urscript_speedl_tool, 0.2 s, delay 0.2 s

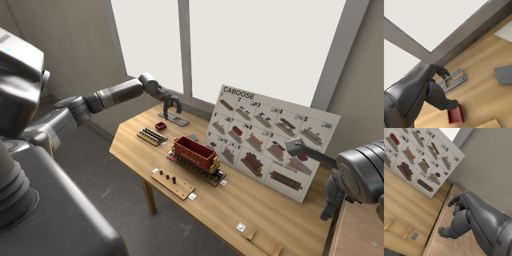R 286 389 266, 0 100 0, 64 0 77, 41, tips 15 8 124, 15 85 125, 7 43 74, -10 40 66, -22 39 60. L -116 510 873, 0 100 0, -66 0 -75, 69, tips 15 -6 125, 23 -91 126, 6 -89 125, -10 -40 65, -21 -40 59. Base. Camera 586, -2 56 82, 100 3 0

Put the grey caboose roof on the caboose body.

speedl(in_tool([0.000, 0.000, 0.000, 0.00, 0.00, 0.00]), a=5) # right
rq_move(145) # right
set_thumb([0.000, 0.000, 0.000]) # right
set_index([0.000, 0.000, 0.000]) # right
set_middle([0.000, 0.000, 0.000]) # right
set_ring([0.000, 0.000, 0.000]) # right
set_little([0.000, 0.000, 0.000]) # right
speedl(in_tool([-0.089, -0.077, 0.047, 0.00, 0.00, 0.00]), a=5) # left
rq_move(65) # left
set_thumb([0.000, 0.000, 0.000]) # left
set_index([0.000, 0.000, 0.000]) # left
set_middle([0.000, 0.000, 0.000]) # left
set_ring([0.000, 0.000, 0.000]) # left
set_little([0.000, 0.000, 0.000]) # left
set_base([0.000, 0.000, 0.00])
